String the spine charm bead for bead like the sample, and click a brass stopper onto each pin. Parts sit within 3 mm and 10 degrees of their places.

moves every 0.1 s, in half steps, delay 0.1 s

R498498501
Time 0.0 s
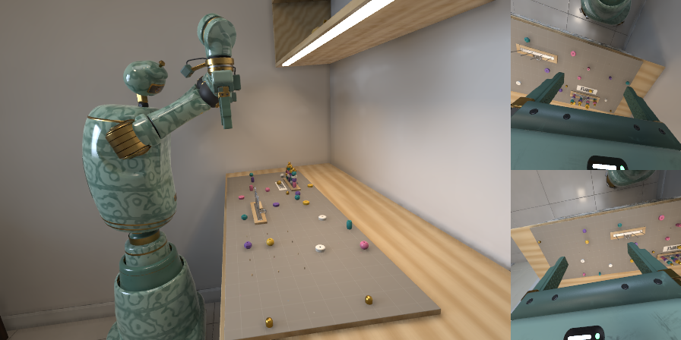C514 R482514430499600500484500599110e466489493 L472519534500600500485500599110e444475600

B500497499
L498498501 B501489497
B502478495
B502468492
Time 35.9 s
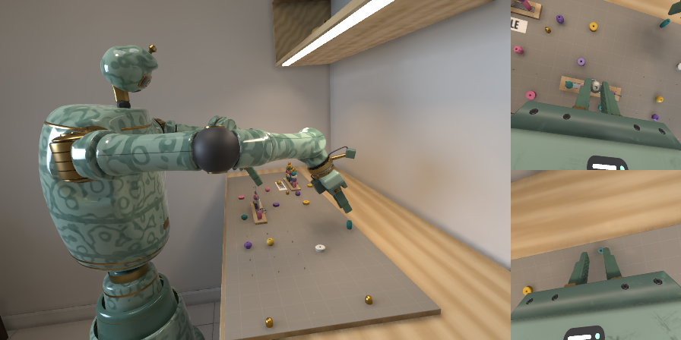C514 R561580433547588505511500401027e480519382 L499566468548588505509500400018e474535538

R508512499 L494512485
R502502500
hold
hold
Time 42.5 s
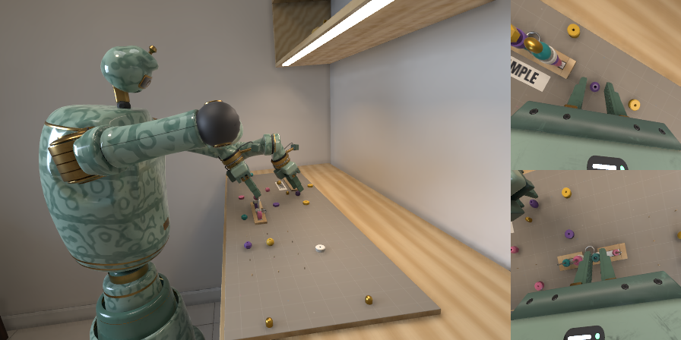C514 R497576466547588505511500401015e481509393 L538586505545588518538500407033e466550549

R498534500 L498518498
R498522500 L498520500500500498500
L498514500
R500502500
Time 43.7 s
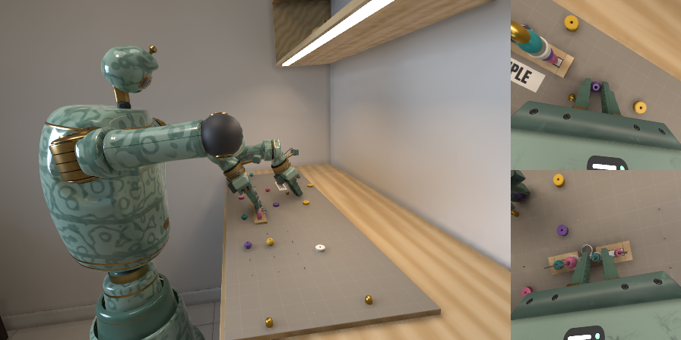C514 R497584466547588506511500401022e482514394 L538590505545587518538499407019e465552548

R467442472 L484462482500502500500
R473434449 L472460463500504500500
R500448424 L462462446500508500500
R526470408500502500514 L453464437500510502500
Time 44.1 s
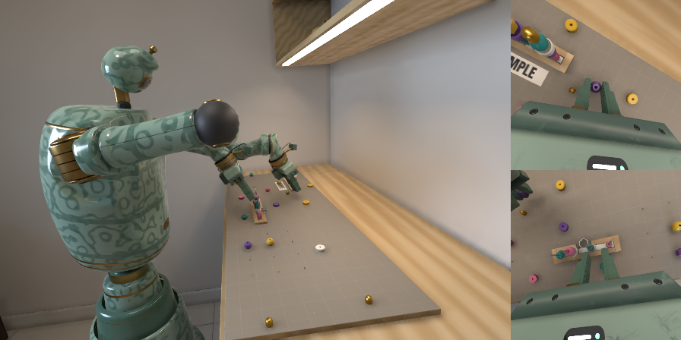C514 R491573461547588506511500401022e480507389 L535584501546587517536499407019e466550548

R545492402 L449466432500512502500
R552506405 L449468430500512500500
R558514408 L449470432500512500500
R560518408 L447470430502512502500
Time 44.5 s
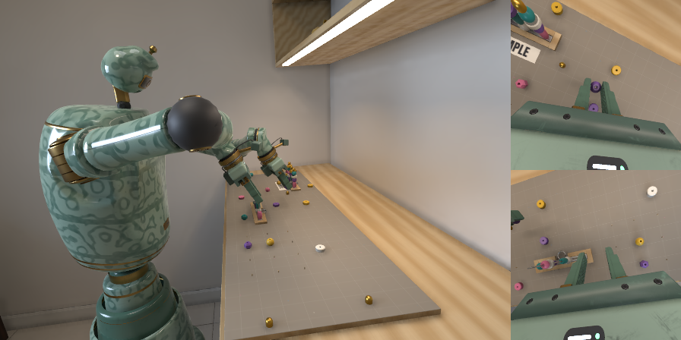C514 R500570441547588506510501401036e474506367 L525577488547587513528499404019e469548544

R562522412500500500500e459518431 L447472430502512502500
R564526414e462518444 L447474430500512500500
R569526421 L447476432498512500500
R574526426 L445478432500512502500
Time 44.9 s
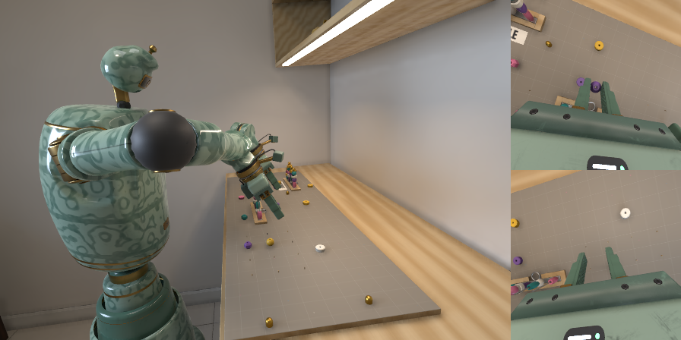C514 R513575423547588506511501401036e465510352 L514571473548587510520500402019e472542536

R581524434 L447480430500512502500e514474449
R582522446 L449484432500512500500e512480447
R566518467 L459494449500510500500
R544512487 L475500469
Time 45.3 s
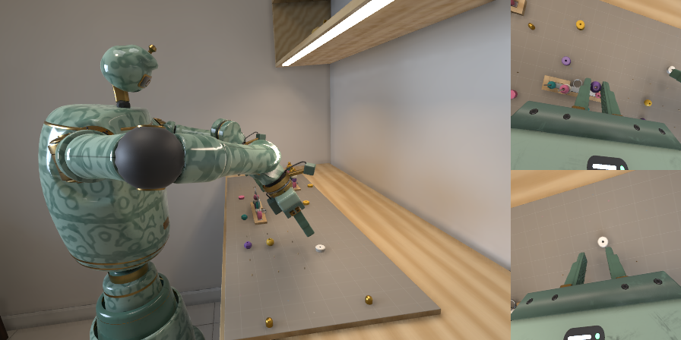C514 R530581409547588506510501401036e462515348 L503567459548588505511500401019e475537526

R522504498 L489502487498502502500
hold
L498500500
hold
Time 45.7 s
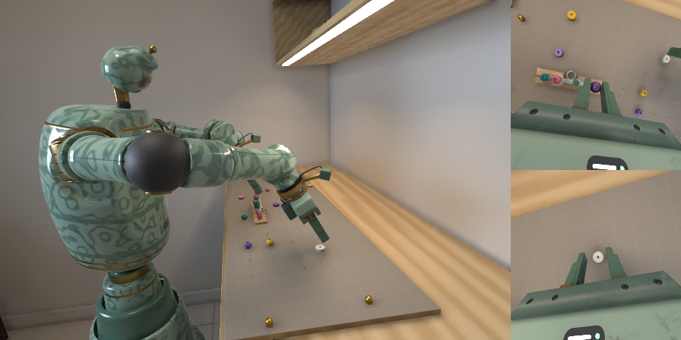C514 R536583407547588506510501401036e464517350 L499567454548588504509499400019e475536523

hold
hold
R500506502 L498504500
R500514500 L496510500502500498500
R498518500 L498516500
